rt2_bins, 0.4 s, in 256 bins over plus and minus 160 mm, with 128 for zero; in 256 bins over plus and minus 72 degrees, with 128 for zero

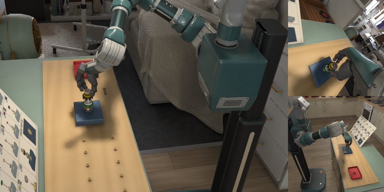R 511 -54 126, -1 -1 -100, 63 -78 0, 33, tips 15 23 124, 24 70 125, 6 70 126, -10 40 66, -21 39 59. Base. Camera 504 1054 894, -14 -80 -58, -99 13 7

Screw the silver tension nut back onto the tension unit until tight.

0 127 128 129 129 128 217 169 128 128 128 128 128 128 128 128 128 128 128 128 128 128 128 128 128 128
